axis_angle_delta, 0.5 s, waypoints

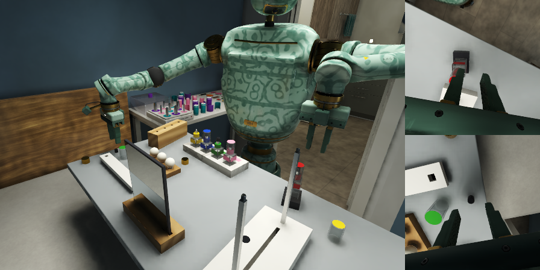R 544 -408 862, -2 -1 -100, -21 -98 1, 42. L 380 299 979, 1 0 -100, 1 100 0, 28. Base. Camera 1063 380 1275, -75 -52 -41, -58 82 2

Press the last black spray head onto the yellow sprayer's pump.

right position: 0.1 0.1 -0.7; rotation: 0.11 -0.29 0.95 1.5
left position: 0.0 0.0 0.0
base: 0.0 0.0 0.0
